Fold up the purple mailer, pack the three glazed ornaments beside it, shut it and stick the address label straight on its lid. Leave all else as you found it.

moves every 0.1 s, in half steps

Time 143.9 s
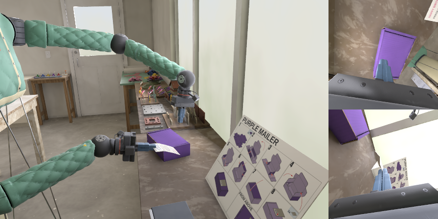C517 R492604471598513515513401502000e348601373 L520600532484598493410483460000e436501611

R504502614499494502500e551522579
R506504610500494500500e549518580
R509504610
R510504608
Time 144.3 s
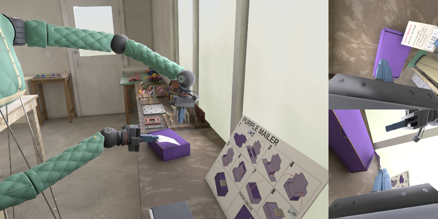C517 R494605499597513518513401503000e356606391 L520600532484598493410483460000e435501611

R511504611
R510504606
R507502586e536502578
R503502555e530498550
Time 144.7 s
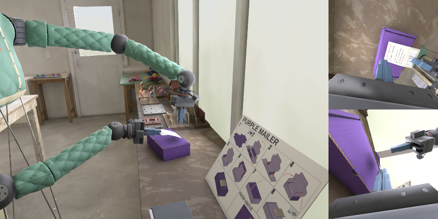C517 R496606520597513518513401503000e362609411 L520600533484598492410483460000e436501611

R501498528e520498530
R500498507e512498514
Re510498507
L497496498
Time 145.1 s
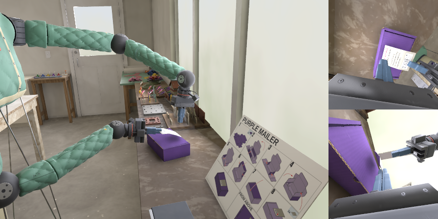C517 R497607523597513518513401503000e363609414 L520600532484598493410483460000e436501611

hold
hold
hold
hold
R498496496
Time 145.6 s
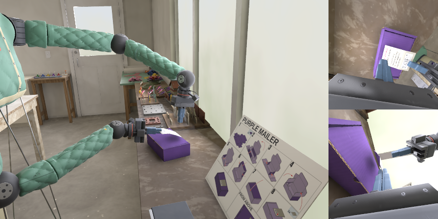C517 R497607523597513518513401503000e363609415 L520600533484598492410483460000e435501611

R496496495
hold
hold
hold
